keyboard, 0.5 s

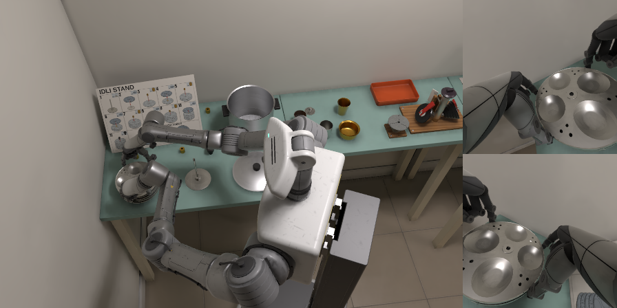R -471 1495 1045, 1 99 -17, -100 0 -6, 62, tips 10 -2 134, 16 104 135, 7 47 80, -11 43 71. L -455 1496 895, -3 99 16, 99 0 17, 61, tips 10 2 134, 16 -104 135, 7 -47 80, -11 -43 71. Base. Camera 1564, -4 81 59, 100 5 0

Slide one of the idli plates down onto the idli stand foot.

R> r24 s3 x13 thumb 0 0 -1 index 1 -1 1 L> r24 w3 x1
